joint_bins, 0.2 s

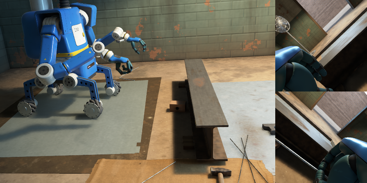R joints 0 44 -12 131 16 -68 38, 512 -258 306, 28 0 -96, 96 0 28, 0, tips 18 38 105, 19 51 107, 7 45 63. L joints -13 39 -3 140 9 -65 35, 469 290 325, 38 3 -93, -92 -8 -38, 28, tips 15 -25 125, 21 -68 125, 4 -68 125. Torso joints 20. Base. Camera 991 -1850 784, -24 91 -33, 97 23 -8

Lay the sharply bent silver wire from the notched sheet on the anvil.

128 128 128 128 128 128 128 0 128 128 128 128 128 128 128 128 128 128 128 128 128 128 128 128 74 128 128 128 128 128 128 128 128 128 128 147 106 130
